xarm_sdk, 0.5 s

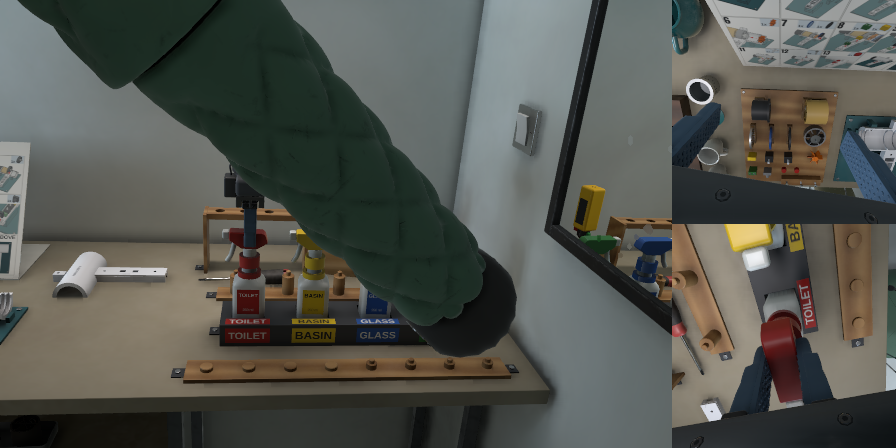R 669 -268 996, 0 0 -100, -98 -19 0, 23. L 717 569 1107, 0 0 -100, 0 -100 0, 110. Base. Camera -257 -467 1383, 93 5 -35, 8 -99 7
right.set_servo_cartesian([669.2, -268.0, 995.9, 179.8, 0.2, -78.8])
right.set_gripper_position(176)
left.set_servo_cartesian([716.6, 569.4, 1106.9, 179.9, 0.1, 0.0])
left.set_gripper_position(850)
base.move(0.0, 0.0, 0.0)

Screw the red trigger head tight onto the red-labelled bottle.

right.set_servo_cartesian([669.0, -267.3, 996.8, 179.7, 0.1, -78.8])
right.set_gripper_position(323)
left.set_servo_cartesian([716.5, 569.5, 1107.0, 179.9, 0.2, 0.0])
